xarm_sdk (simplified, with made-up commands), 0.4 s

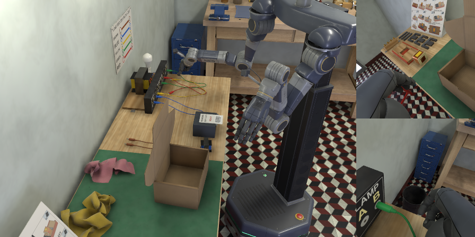R 327 -695 32, 37 -20 -91, -48 -88 0, 24, tips 16 20 106, 16 75 107, 6 43 75, -10 40 65, -22 39 60. L 448 302 306, 13 -17 -98, -78 -63 0, 96, tips 15 12 123, 21 -106 124, 4 -106 125, -13 -107 122, -28 -104 102. Base. Camera 1038 1193 1089, -29 -77 -57, -93 36 -1
right.set_servo_cartesian([327.0, -695.0, 32.3, -179.9, -25.0, -28.7])
right.set_gripper_position(216)
right.move_thumb(16.4, 19.5, 106.4)
right.move_index(16.3, 74.5, 107.4)
right.move_middle(5.8, 43.3, 74.6)
right.move_ring(-9.6, 40.3, 65.5)
right.move_little(-21.7, 39.4, 59.5)
left.set_servo_cartesian([447.7, 301.8, 305.6, 179.8, -12.5, -51.0])
left.set_gripper_position(850)
left.move_thumb(15.0, 12.0, 123.1)
left.move_index(21.1, -105.7, 124.2)
left.move_middle(4.0, -106.2, 125.3)
left.move_ring(-12.6, -106.9, 121.5)
left.move_little(-28.2, -104.4, 102.2)
base.move(0.0, 0.0, 0.0)

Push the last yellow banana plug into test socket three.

right.set_servo_cartesian([334.1, -687.2, 32.4, -179.9, -25.0, -27.7])
right.set_gripper_position(148)
right.move_thumb(17.4, 27.5, 106.4)
right.move_index(17.3, 65.5, 107.4)
right.move_middle(5.8, 43.2, 74.6)
right.move_ring(-9.6, 40.5, 65.2)
right.move_little(-21.6, 39.7, 59.6)
left.set_servo_cartesian([448.0, 301.7, 305.6, 179.9, -12.5, -51.0])
